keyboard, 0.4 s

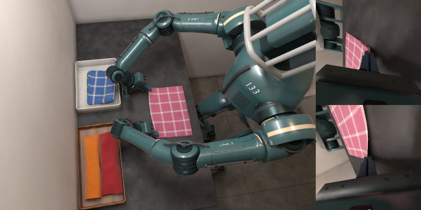R 17 1039 559, 70 71 6, -71 70 -11, 3. L 50 1040 333, 68 72 14, -71 70 -11, 2. Camera 1063, 5 91 42, 100 -6 0

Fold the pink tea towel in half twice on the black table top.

R> a2 f1 k1 j1 z10 L> a1 f1 j1 z11
